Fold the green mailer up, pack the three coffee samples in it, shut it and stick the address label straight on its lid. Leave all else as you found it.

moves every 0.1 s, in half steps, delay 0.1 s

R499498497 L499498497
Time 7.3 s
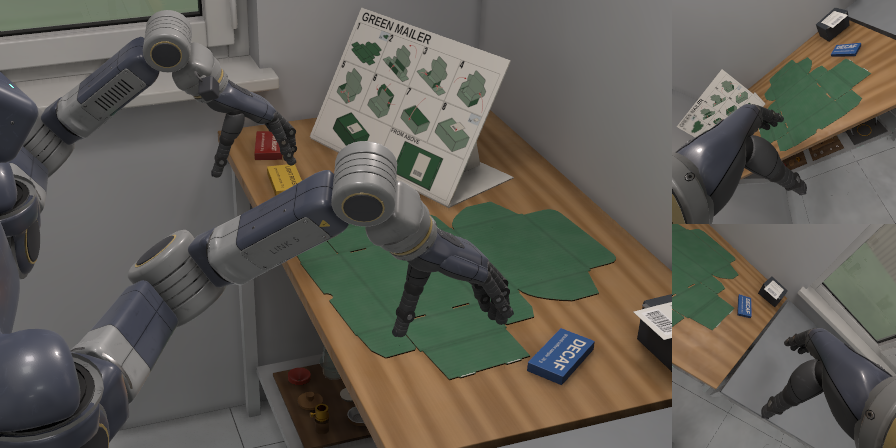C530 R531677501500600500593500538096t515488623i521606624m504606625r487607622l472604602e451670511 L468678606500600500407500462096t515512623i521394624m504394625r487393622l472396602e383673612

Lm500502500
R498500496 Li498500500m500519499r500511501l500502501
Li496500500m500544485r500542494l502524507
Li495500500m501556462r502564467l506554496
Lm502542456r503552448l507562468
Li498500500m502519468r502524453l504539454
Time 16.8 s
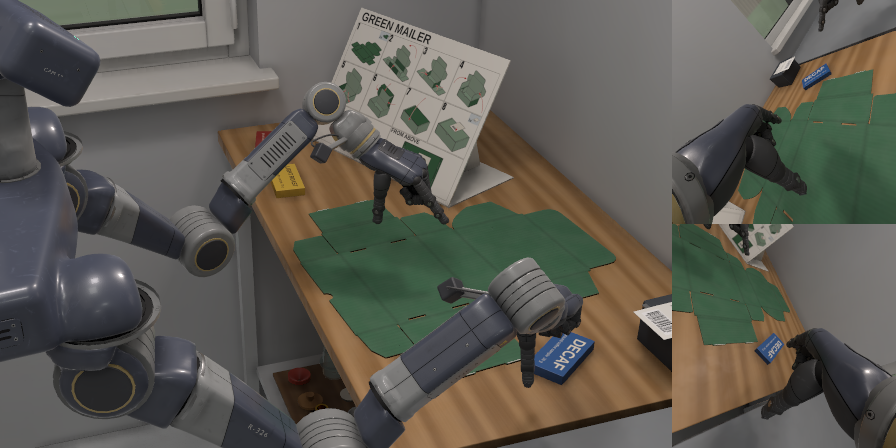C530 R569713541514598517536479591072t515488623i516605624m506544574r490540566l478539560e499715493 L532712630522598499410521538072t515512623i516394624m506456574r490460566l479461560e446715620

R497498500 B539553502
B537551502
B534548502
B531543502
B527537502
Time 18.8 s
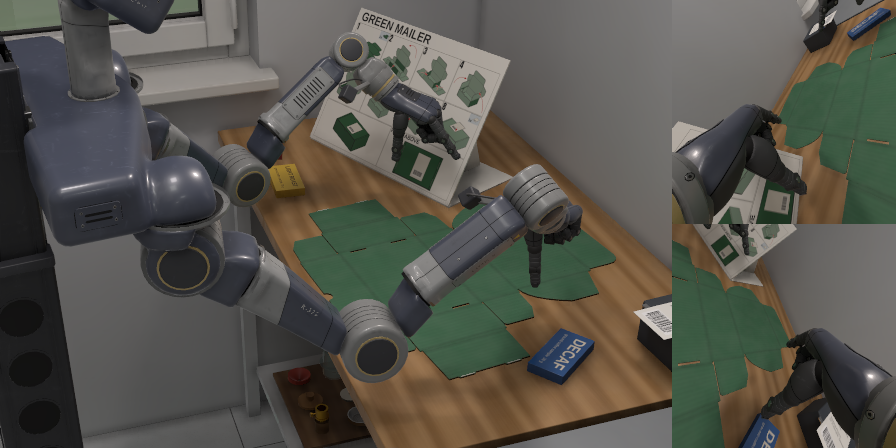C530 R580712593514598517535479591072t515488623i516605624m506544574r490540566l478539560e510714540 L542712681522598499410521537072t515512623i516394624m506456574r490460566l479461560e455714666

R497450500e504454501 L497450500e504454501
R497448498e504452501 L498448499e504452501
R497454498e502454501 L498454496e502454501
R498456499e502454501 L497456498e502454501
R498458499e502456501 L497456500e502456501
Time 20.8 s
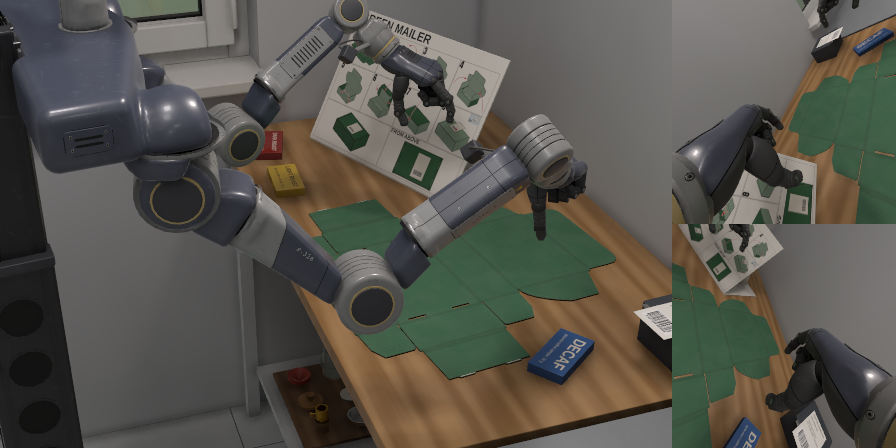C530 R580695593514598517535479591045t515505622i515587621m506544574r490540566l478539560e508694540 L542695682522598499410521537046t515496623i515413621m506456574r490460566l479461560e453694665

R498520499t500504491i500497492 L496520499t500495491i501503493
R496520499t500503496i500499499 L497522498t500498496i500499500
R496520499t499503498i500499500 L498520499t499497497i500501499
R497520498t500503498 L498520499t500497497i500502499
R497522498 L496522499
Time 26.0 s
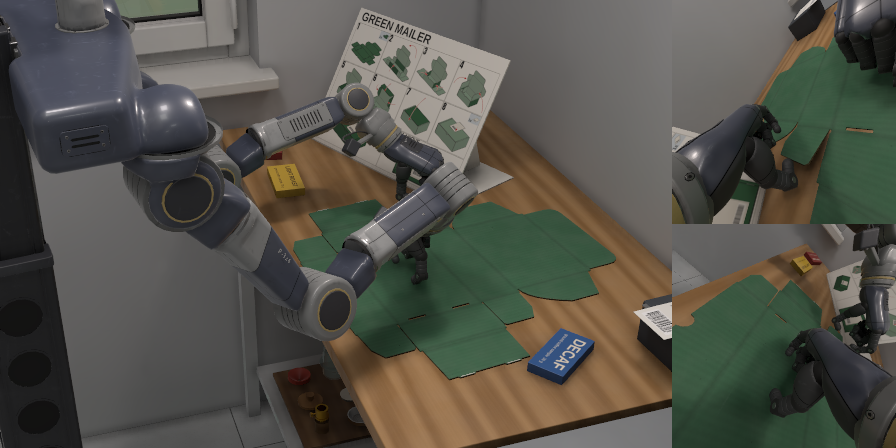C530 R530741627501600499460501592039t515509615i515583617m506544574r490540566l478539560e492707551 L544734675522597499410521538028t515483607i516424607m506456574r490460566l479461560e445707655

Ri498508502 L512474469t504499499
L500498497498498499500
R500518497 L486526529498498496500t503500500
L481546540494500488500t502501500
L484552533492502480500
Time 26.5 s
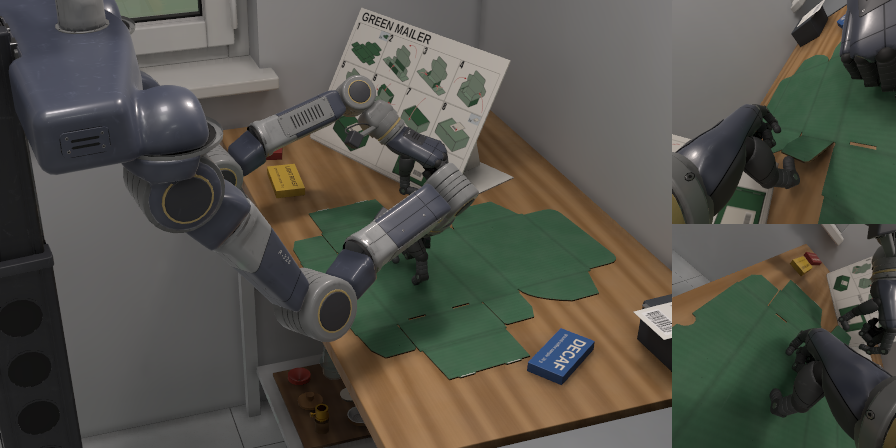C530 R530741627501600500460501592040t515509615i515584617m506544574r490540566l478539560e492707551 L544731675523597498410522538026t518481606i516424607m506456574r490460566l479461560e445707655

L491544513492502477500t498501500
L501528491492500480500t497501500
Ri498508501 L509504477
L513482468500500500500
L517464463498500506500
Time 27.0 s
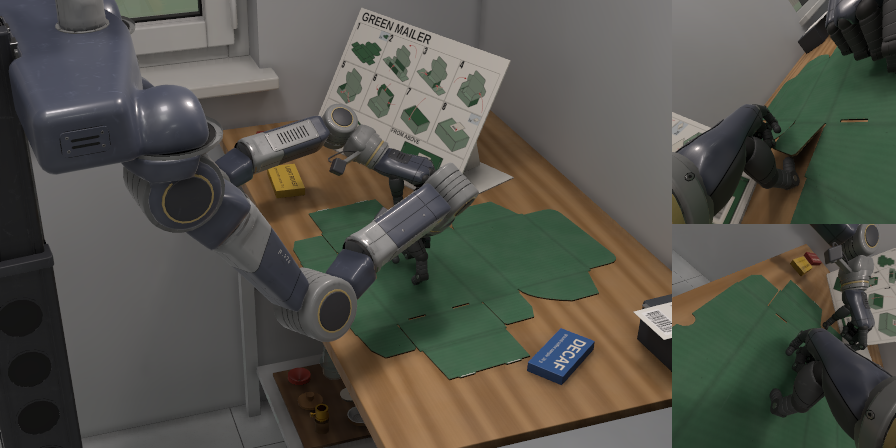C530 R530741627501600500460501592039t515509615i515584617m506544574r490540566l478539560e492707551 L544740676539592492415539536027t517482606i516424607m506456574r490460566l479461560e439712651

L519456460494496508500
L522460459486490510500
L521472461479484509500
L519484467474482506500
L516492474472480505500
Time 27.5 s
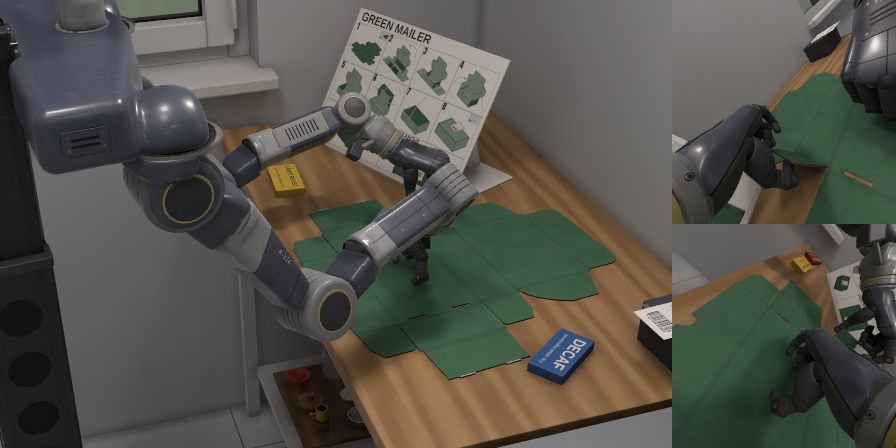C530 R530742627501600499460501592040t515509615i515584616m506544574r490540566l478539560e492707551 L549731665533593485410536527028t516483607i516424607m506456574r490460566l479461560e443710650

L514496478472478502500
L512500479471478499500
L511506478470478498500
L512512477471478499500
L513520475473478500500
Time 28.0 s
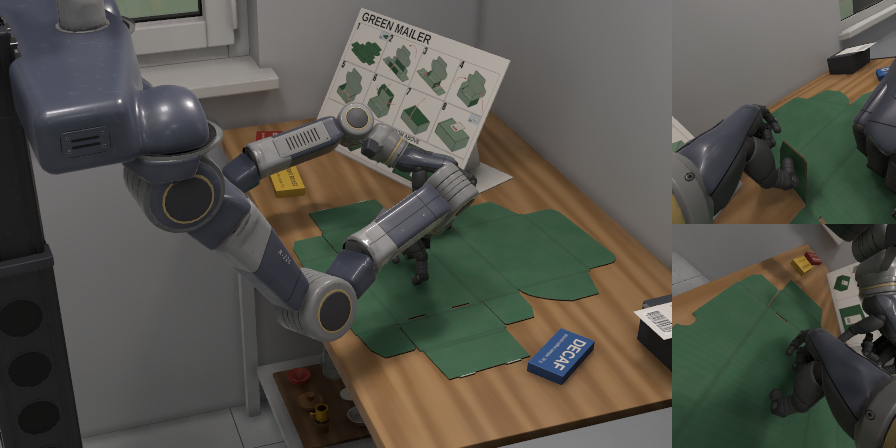C530 R530742627501600499460501592040t515509615i515584616m506544574r490540566l478539560e492707551 L553730658537587467408538498027t516483606i516424607m506456574r490460566l479461560e442712645

L514528473476478500500
Ri498508502 L513540472481484499500
L510544475488490499500
L505528486
L502510497500498500500
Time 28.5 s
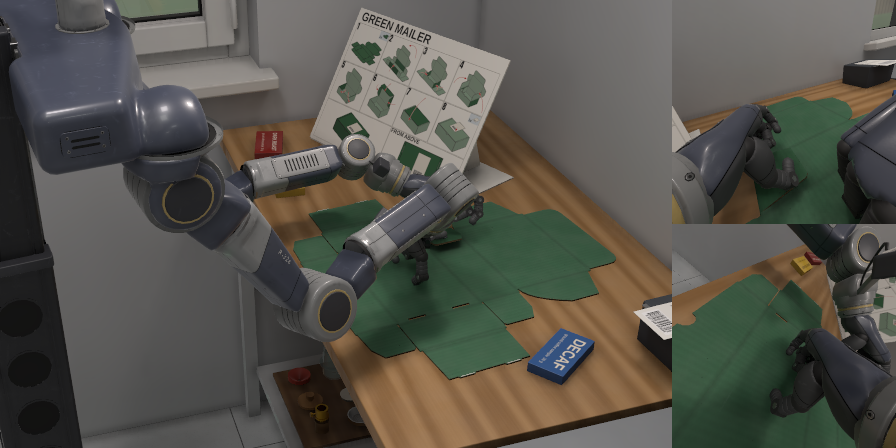C530 R530742627501600499460501592040t515509615i515584616m506544574r490540566l478539560e492707551 L557738650543579456410536475027t516483606i516424607m506456574r490460566l479461560e439715639

Ri499508502
hold
L500498500t499500500
L496462509509508501500
L490424520516516504500
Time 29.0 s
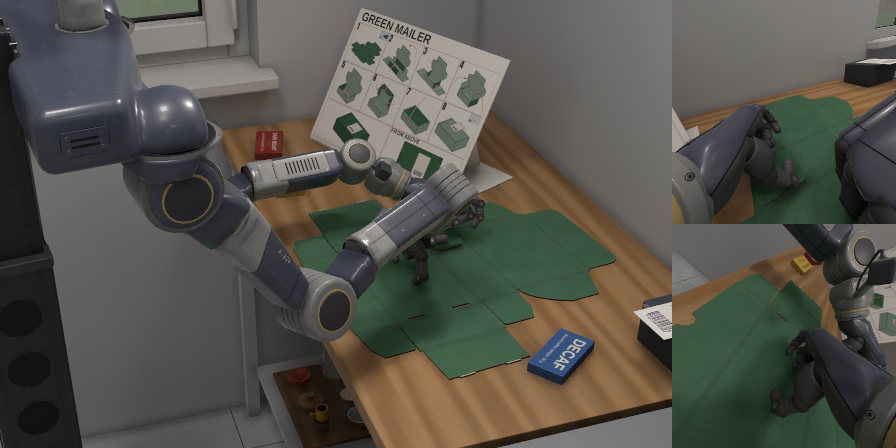C530 R530742627501600500460501592040t515509615i515584616m506544574r490540566l478539560e492707551 L557738650543579457410535475027t516483606i516424607m506456574r490460566l479461560e439715639

L483416530523522506500
L478434534524526507500
Ri498508503 L472456536523526506500
L467474536524528505500
L462486536524530505500
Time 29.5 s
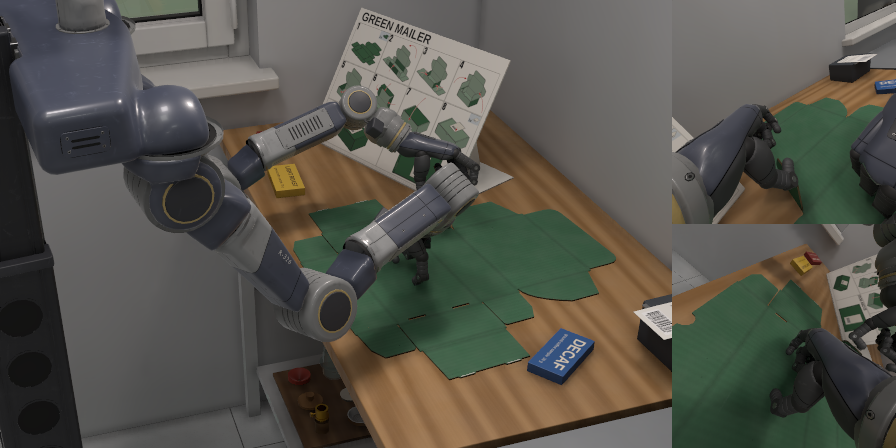C530 R530742627501600500460501592040t515509615i515584616m506544574r490540566l478539560e492707551 L551721658530589466405533500027t516483606i516424607m506456574r490460566l479461560e445710647

L456492537522530504500
L448500539520530502500
L436506541519532501500
Ri497509501 L427512544516534499500
L423518546513534499500
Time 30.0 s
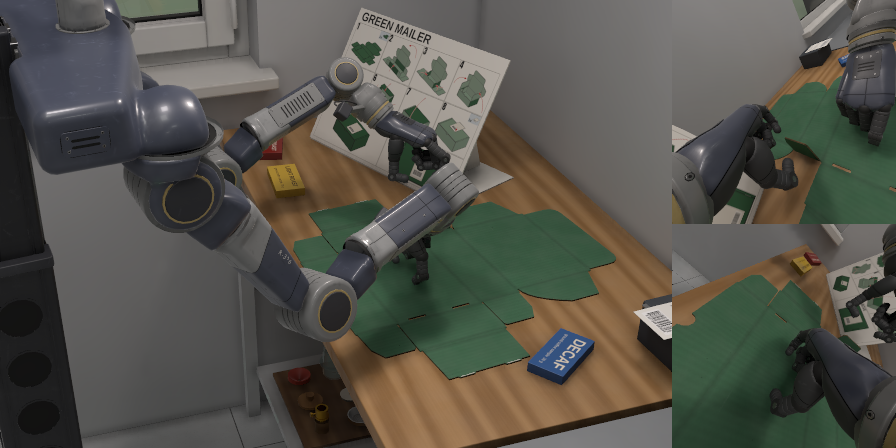C530 R530741627501600500460501592040t515509615i515584617m506544574r490540566l478539560e492707551 L535720670520596479411527537027t516483606i516424607m506456574r490460566l479461560e442708656

L421520544513534499500
Ri498509501 L420524543513534499500
L424538541514530498500
L430552539513526495500
L446562530511520495500
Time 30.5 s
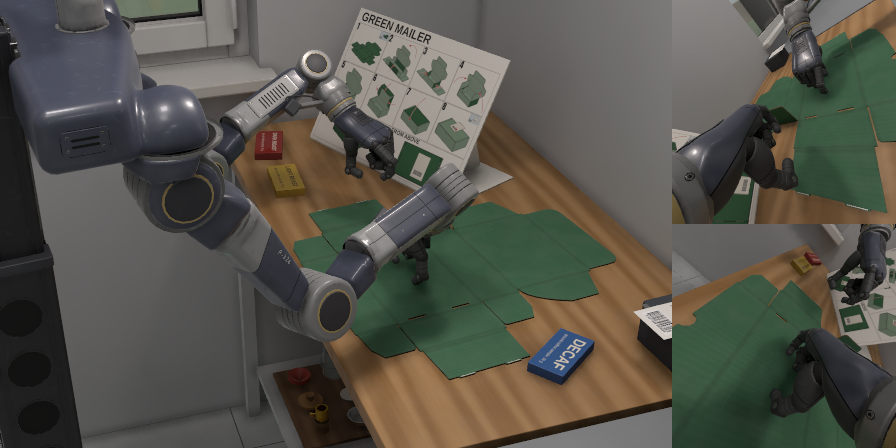C530 R530741627501600500460501592040t515509615i515584616m506544574r490540566l478539560e492707551 L514728682518598487427522565027t516483606i516424607m506456574r490460566l479461560e435710661

L462566522506514495500
L480562510
L493550503502502501500
L502530494
L505510489
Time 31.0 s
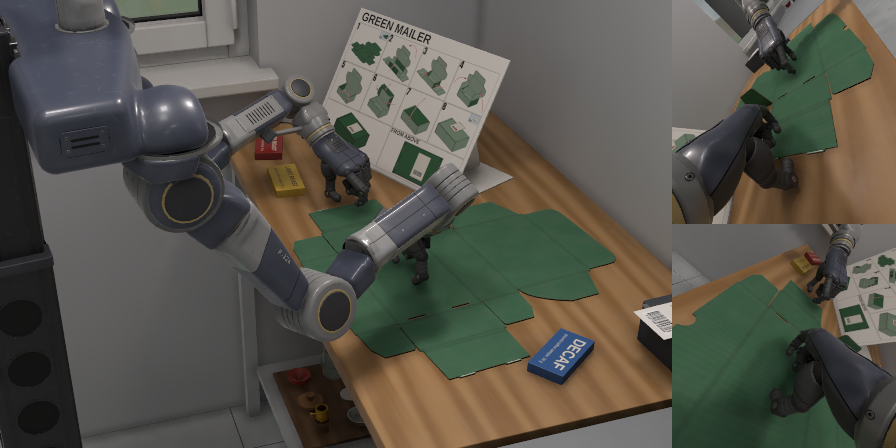C530 R530741627501600500460501592040t515509615i515584616m506544574r490540566l478539560e492707551 L506743686519598489434521572027t516483606i516424607m506456574r490460566l479461560e431712659

L506504485500500500500t501500500
L506504485
hold
L502502494
L502496494t502500500
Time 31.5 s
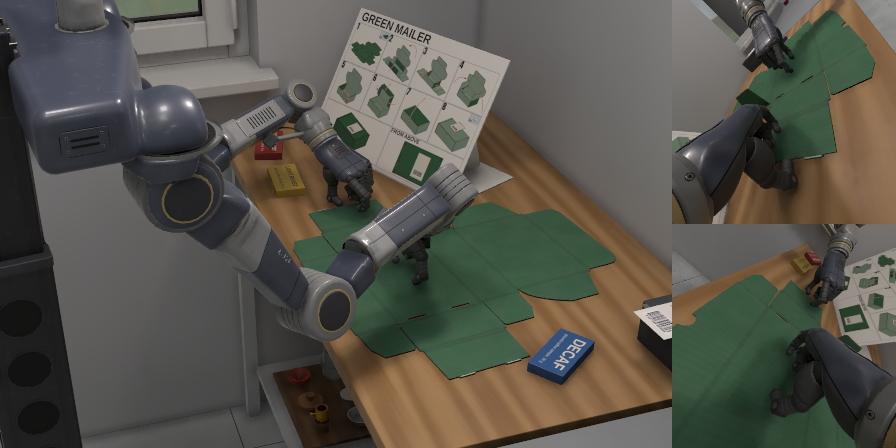C530 R530741627501600500460501592040t515509615i515584616m506544574r490540566l478539560e492707551 L507743684519598490434520573027t515483606i516424607m506456574r490460566l479461560e431712658

Ri498510501 L503490492
L503480492
L503472490
Ri498510502 L505468486
L506466482t503498499
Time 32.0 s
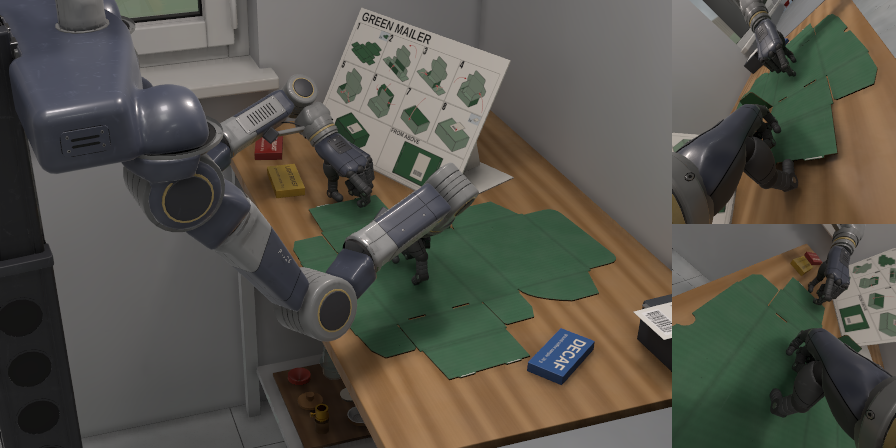C530 R530742627501600499460501592039t515509615i515584616m506544574r490540566l478539560e492707551 L508740683519598490434520573029t515484607i516424607m506456574r490460566l479461560e431712658

L509464474
Ri498511502 L513462468t503497499
L515464462
L516470460t503497499
L511486471
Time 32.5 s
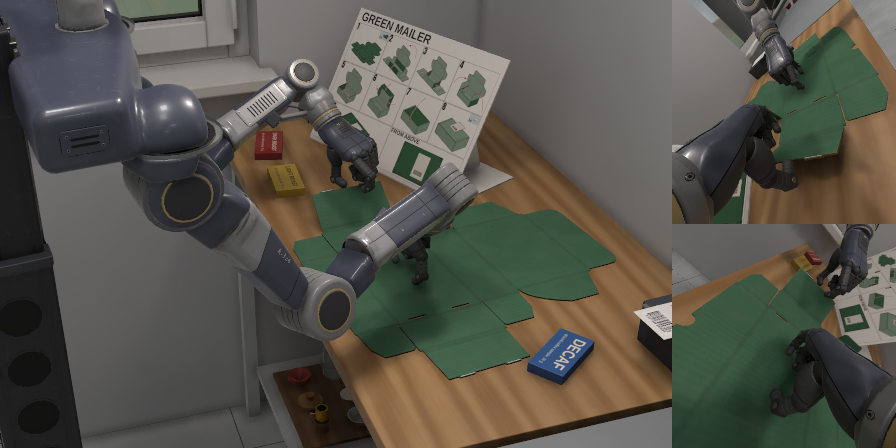C530 R530742627501600499460501592039t515509615i515584616m506544574r490540566l478539560e492707551 L510729678520598490434520573028t515483607i516424607m506456574r490460566l479461560e433712658

Lt503498499
L502504494
Lt503500500
hold
L498504496t502502500
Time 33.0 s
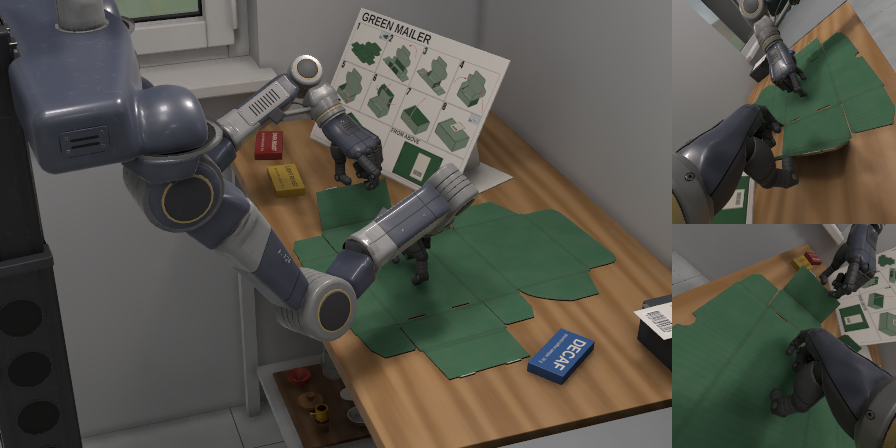C530 R530742627501600499460501592040t515509615i515585616m506544574r490540566l478539560e492707551 L511727675519598490434520573025t517480606i516424607m506456574r490460566l479461560e434712657

L485502504498496499500
L469500509498490499500t502502500
L452498495500480500500t499501500
L439502471500472500500t498501500
L441510458500468500500
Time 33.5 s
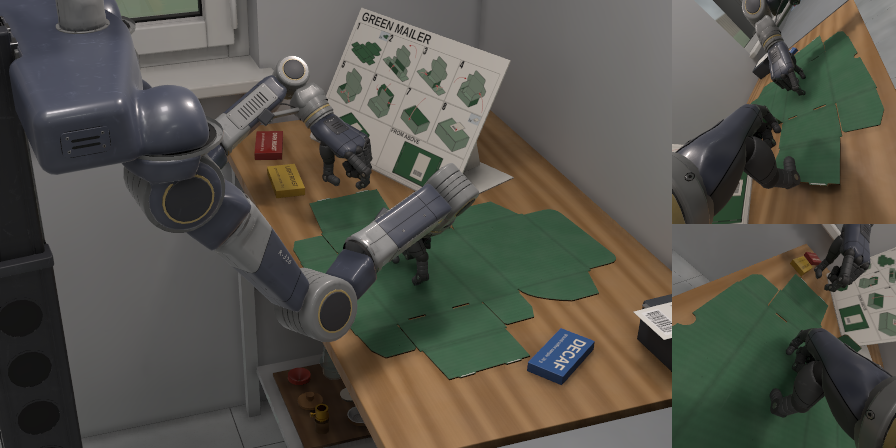C530 R530742627501600500460501592040t515509615i515585616m506544574r490540566l478539560e492707551 L505727675520598491429521567027t518482606i516424607m506456574r490460566l479461560e429715654

L452518453499468502500
L467526447499468502500
L477534446500470500500
L486546458500478500500
L493556473500488500500
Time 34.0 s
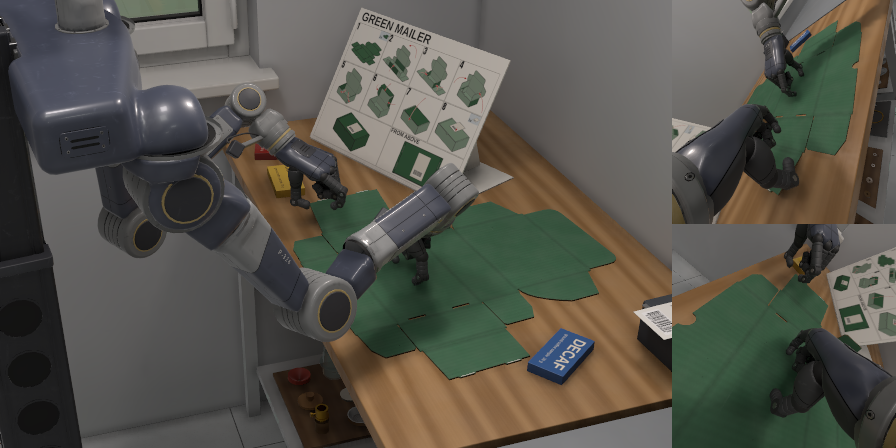C530 R530742626501600500460501592040t515509615i515585616m506544574r490540566l478539560e492707551 L493733662522598498412521543027t517482606i516424607m506456574r490460566l479461560e411722632

L498550486
Ri498509502 L502538494
L505522494
L504506491
L504504488t500501500
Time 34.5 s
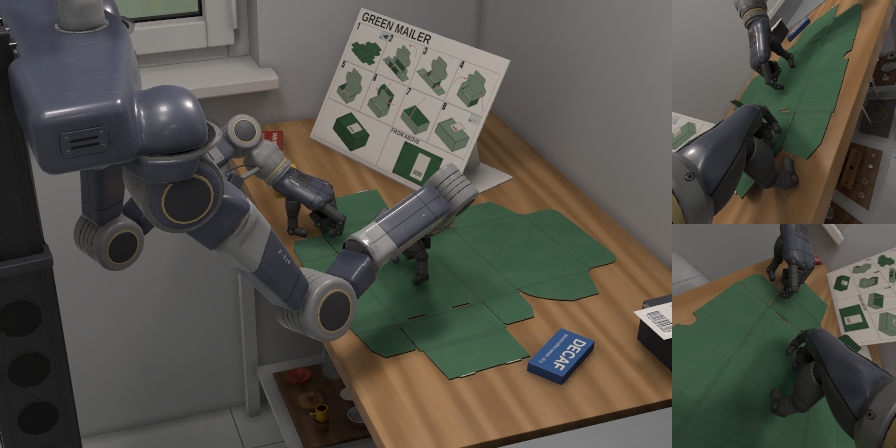C530 R530741626501600500460501592040t515509615i515585616m506544574r490540566l478539560e492706551 L493743658522598499410521538027t516482606i516424607m506456574r490460566l479461560e404722625

L505504486
hold
L502502494
L503496495
L503490495t503500500
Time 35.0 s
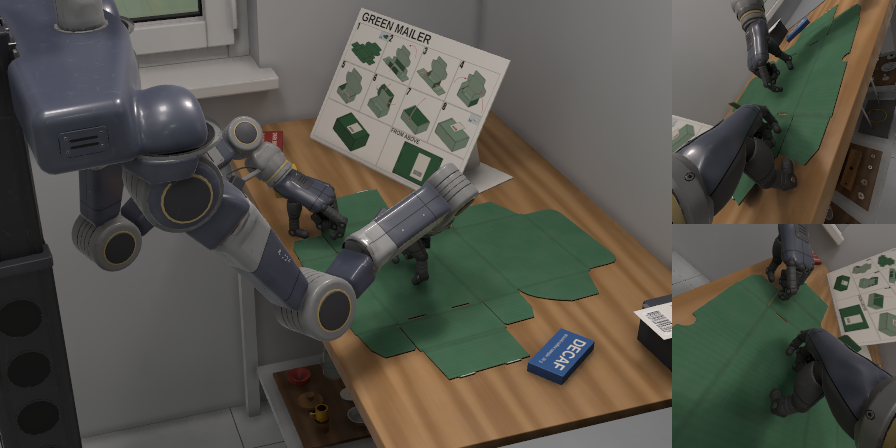C530 R530741627501600500460501592040t515509615i515584616m506544574r490540566l478539560e492707551 L493743656522598499410520538028t514483606i516424607m506456574r490460566l479461560e404722625

L503482492
L503478492t504499500
L504474488
L505470486
L507466480t503499499
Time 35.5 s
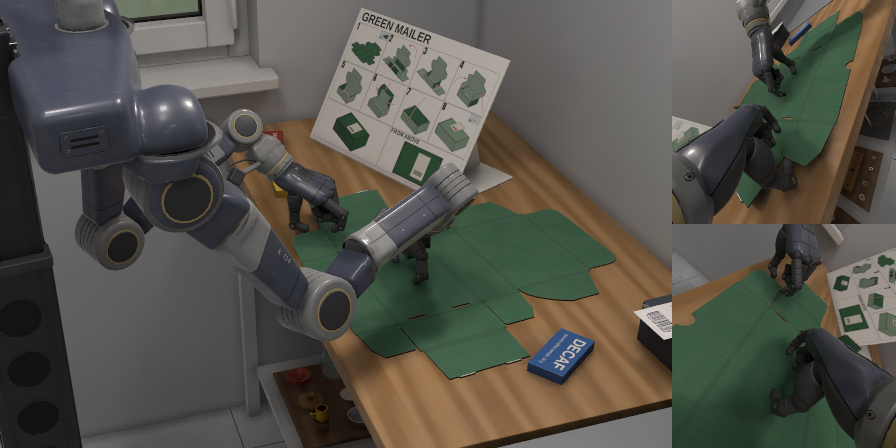C530 R530741627501600500460501592040t515509615i514586617m506544574r490540566l478539560e492706551 L494738655522598499410521538028t517483607i516424607m506456574r490460566l479461560e405723626

Ri499508501 L508462481t499500499
L509464477t498500500
Ri499506501 L508472479
Ri499506502 L498496506498500499500
L486522537496500495500
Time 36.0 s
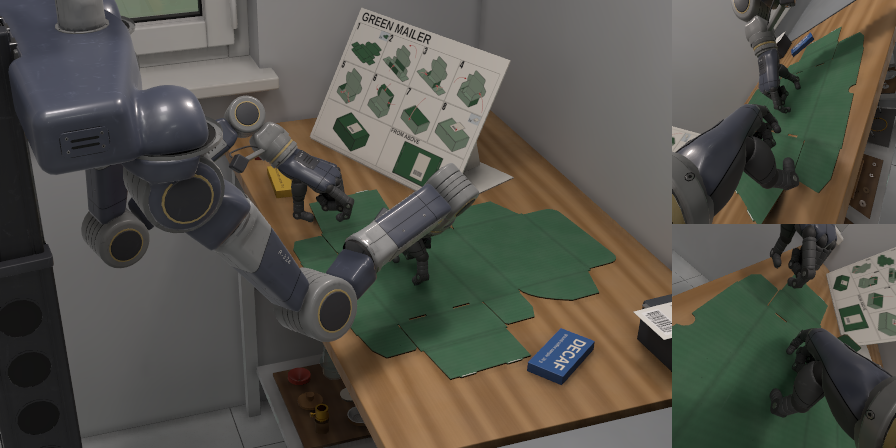C530 R530742627501600500460501592041t515509615i515586616m506544574r490540566l478539560e492707551 L496729649522598499410521538027t516483607i516424607m506456574r490460566l479461560e407723628

Ri499505502 L480544545495500487500
L482552536492500480500
L492544511491502479500
Ri499505502 L503528490493502483500
Ri500505502 L509506477497500490500
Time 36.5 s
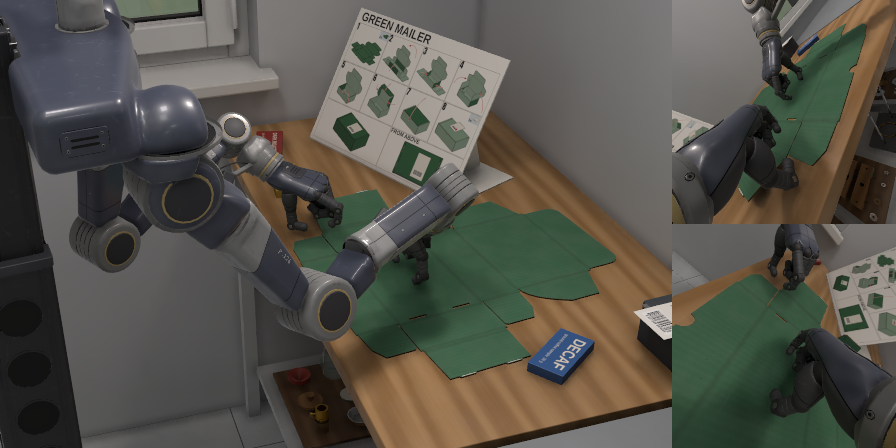C530 R530741627501600500460501592040t515509615i515586616m506544574r490540566l478539560e492707551 L493739657535594493414535537027t516483607i516424607m506456574r490460566l479461560e402722622

L513484468498500499500
Ri500504502 L515464462498498506500
L518454461496496509500
L521462461486490510500
L521474461479484509500
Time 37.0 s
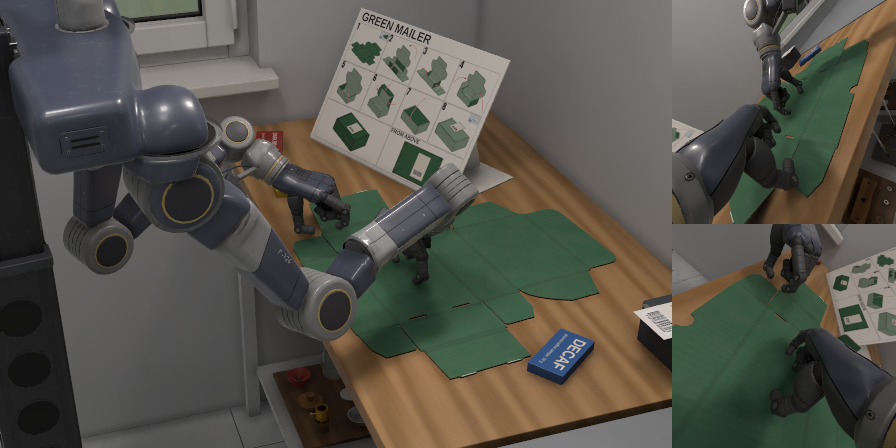C530 R530741627501600500460501592040t515509615i515585616m506544574r490540566l478539560e492706551 L497734648535593491413536535027t516483607i516424607m506456574r490460566l479461560e401722622

L518484468474482506500
L514490473472480502500
Ri499503501 L514496478471478499500
L512500479471478499500
L511506478471478499500
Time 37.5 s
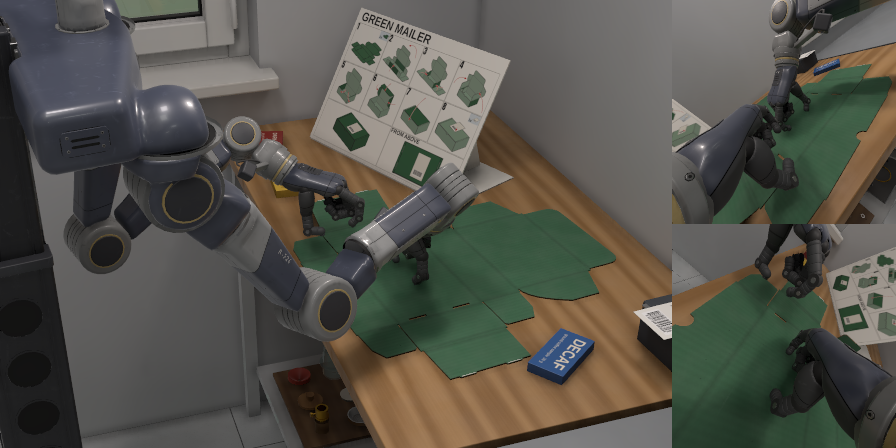C530 R530741627501600500460501592040t515509615i515585616m506544574r490540566l478539560e492707551 L502730639534590474408537510027t516483607i516424607m506456574r490460566l479461560e399722622

Ri500503502 L512512477471478499500
L513520475471478499500
Ri500502502 L513528472474478499500
L513538472483484500500
L510542475490490500500
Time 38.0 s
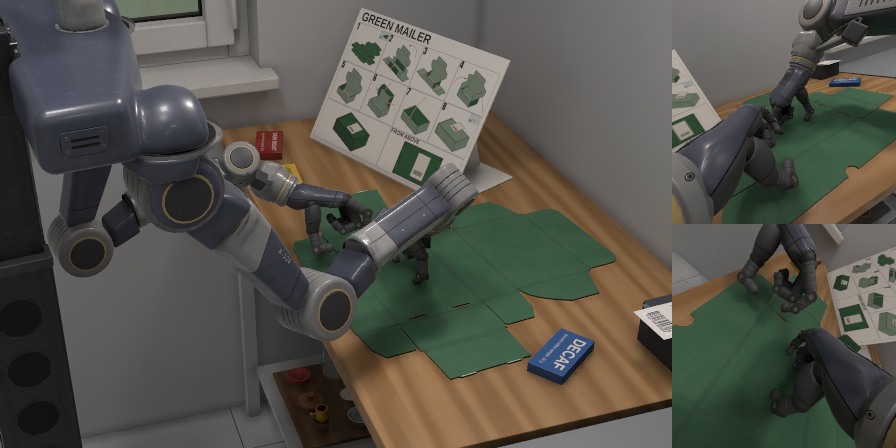C530 R530742627501600500460501592040t515509615i515585616m506544574r490540566l478539560e492706551 L505733632542581458409537480027t516483607i516424607m506456574r490460566l479461560e393720617

L505528486
hold
L500500500
Ri500501503
L498494503502502501500
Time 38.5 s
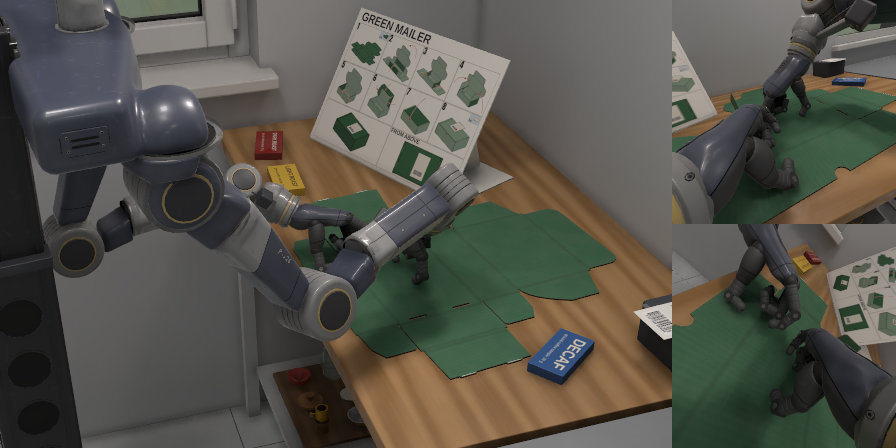C530 R530742627501600500460501592040t515509615i515585616m506544574r490540566l478539560e492706551 L507739628543579457410535475027t516483607i516424607m506456574r490460566l479461560e391720616

L490470517513510502500
L484448533524518505500
L479456544530524507500
L475478549531526508500
L477488550531526508500
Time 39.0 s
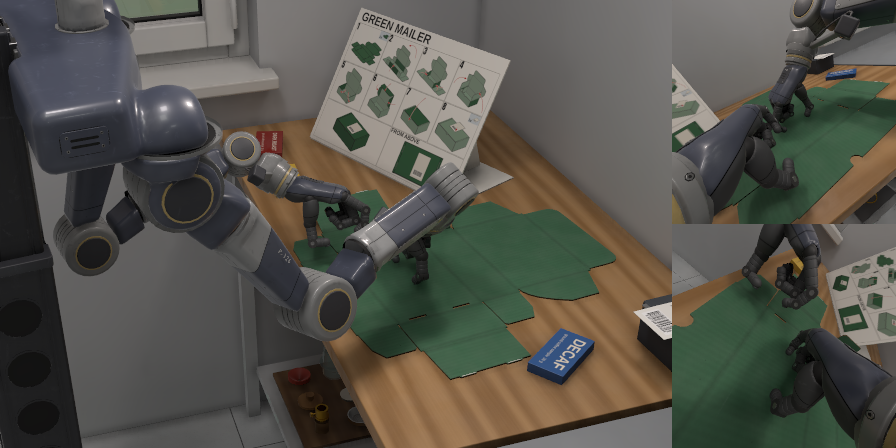C530 R530741627501600500460501592040t515509615i515584617m506544574r490540566l478539560e492706551 L503731636535588467406535495027t516483607i516424607m506456574r490460566l479461560e396721619

L475492551533524506500
Ri499502501 L474504553533524506500
L472516556533524506500
L471526558534524504500
L470530555532524503500
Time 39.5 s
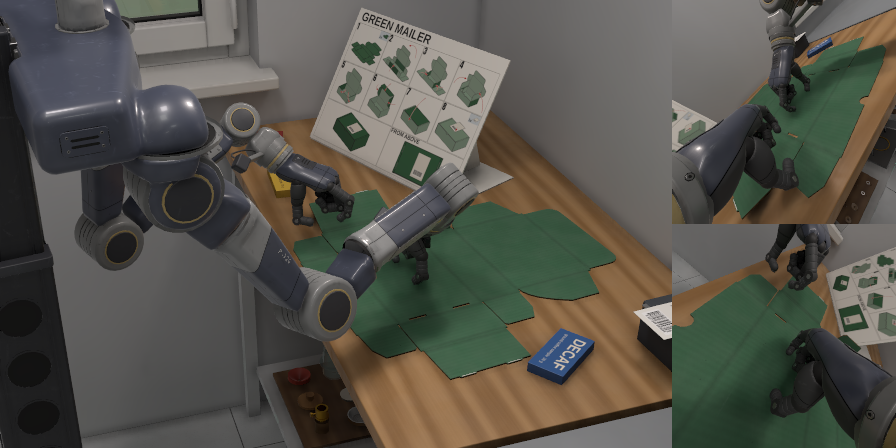C530 R530742627501600500460501592040t515509615i515585616m506544574r490540566l478539560e492707551 L495733652524596489407526526027t516483607i516424607m506456574r490460566l479461560e404723625

L483520534520514502500
Ri500501502 L495508511
hold
hold
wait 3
L502502501
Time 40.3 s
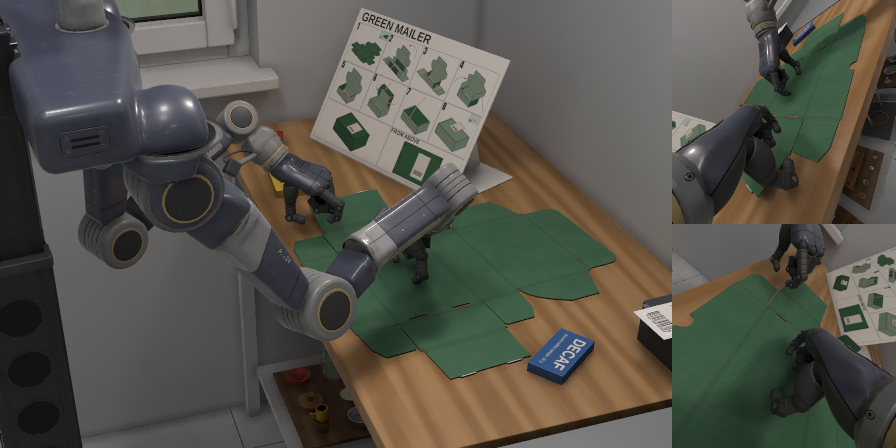C530 R530742627501600500460501592040t515509615i515584616m506544574r490540566l478539560e492707551 L492736659522597499410521537027t516483607i516424607m506456574r490460566l479461560e406723626

hold
hold
hold
L501514498
Ri500501502 L501530496
L502536494
